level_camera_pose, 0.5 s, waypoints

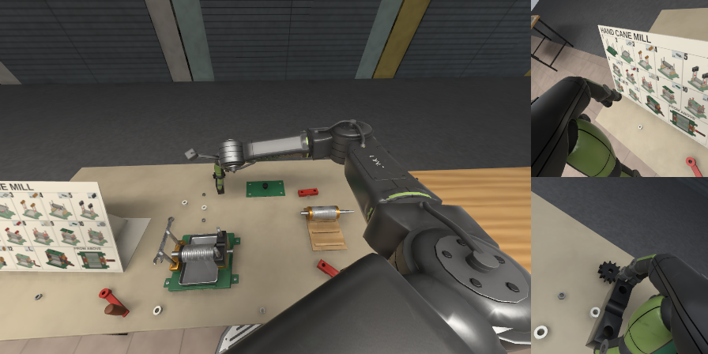R -171 485 449, -25 97 -5, -20 0 98, 77, tips 15 2 125, 24 94 125, 6 94 125, -10 43 56, -22 41 51. L -479 266 107, -1 100 0, 88 1 -47, 96, tips 15 10 123, 24 -103 125, 6 -104 125, -10 -40 66, -21 -40 59. Base. Head -28 47. Camera 1419, 0 73 68, 100 0 0
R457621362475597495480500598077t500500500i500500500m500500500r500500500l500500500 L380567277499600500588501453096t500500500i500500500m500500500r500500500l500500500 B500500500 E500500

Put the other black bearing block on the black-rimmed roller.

R448609330474596496486501599063t505550490i498473499m499475496 Li499499499m500499500
